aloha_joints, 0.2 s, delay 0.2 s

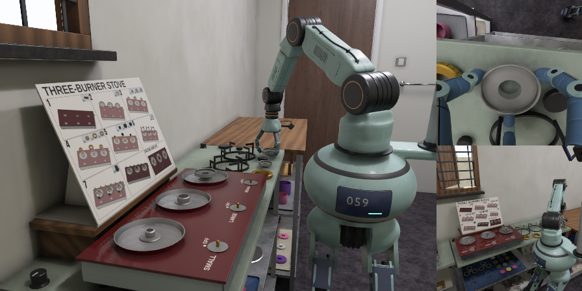R joints 144 58 89 7 38 -125, -486 -326 29, 0 0 -100, 91 -42 0, 76, tips 0 -45 146, 41 23 146, -40 23 146. Torso joints 285. Base. Camera 1058 -166 408, -94 -25 -23, -26 97 0
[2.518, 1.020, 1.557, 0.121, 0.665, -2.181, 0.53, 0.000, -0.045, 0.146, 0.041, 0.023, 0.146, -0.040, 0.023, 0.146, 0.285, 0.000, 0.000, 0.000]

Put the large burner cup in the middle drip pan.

[2.442, 0.864, 1.776, 0.145, 0.599, -2.130, 0.43, 0.000, -0.032, 0.144, 0.023, 0.013, 0.143, -0.023, 0.013, 0.142, 0.285, 0.000, 0.000, 0.000]
